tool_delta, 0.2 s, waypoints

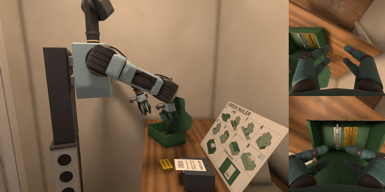R 145 368 1009, 0 100 -1, -45 1 89, 34, tips 19 -25 110, 19 25 110, -19 25 110, -19 -25 110. L 7 344 1192, 30 95 -5, -38 17 91, 34, tips 19 25 131, 19 -25 131, -19 -25 131, -19 25 131. Base. Camera 1260, 0 19 98, 100 1 0

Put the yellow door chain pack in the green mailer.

R500500500500500500524t500482516i500518516m500519516r500481516 L500500500500500500501t500500500i500500500m500500500r500500500 B500500500
